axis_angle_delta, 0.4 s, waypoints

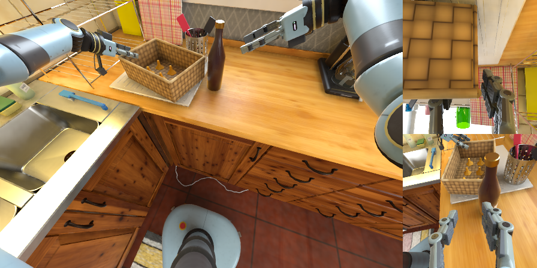R 598 33 219, 5 82 -57, 99 -13 -10, 42. L 644 524 99, 80 -18 -58, 24 97 3, 42. Camera 138 22 413, 52 17 -84, 32 -95 0

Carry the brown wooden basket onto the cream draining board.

right position: 0.0 0.0 0.0
left position: -2.6 0.6 7.4; rotation: -0.16 -0.95 0.26 0.1
